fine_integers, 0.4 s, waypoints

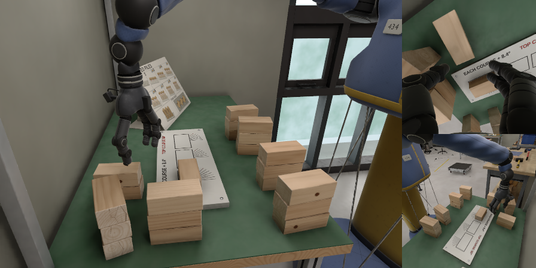R 927 -104 148, -1 0 -100, -66 -75 1, 86, tips 0 -55 177, 15 53 178, -15 53 179. Base. Camera 961 539 486, -29 -86 -43, -95 32 0
92725,-10366,14768,29351,-11043,-143,8561,0,-5502,17685,1517,5305,17846,-1517,5314,17852,0,0,0

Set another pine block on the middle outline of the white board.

98045,-10993,15021,31013,-5010,2,8617,0,-5528,17684,1517,5342,17848,-1517,5350,17853,2,2,1
